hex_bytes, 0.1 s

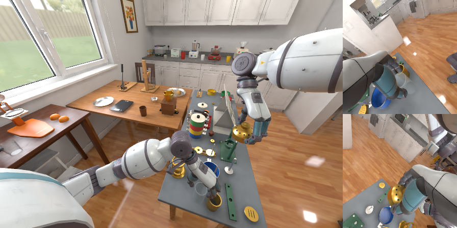R 302 337 342, -1 100 1, 1 1 -100, 72, tips 24 10 153, 30 102 155, 5 103 155. L 133 587 229, 0 100 -1, -89 1 45, 59, tips 21 -17 153, 30 -97 154, 6 -97 155. Base. Camera 700, 0 59 81, 100 0 0

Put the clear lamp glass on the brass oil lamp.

8008008008008008008588008008008008008008008008008008008008008008008F28007D77FE8008227FD8008277FD800800800
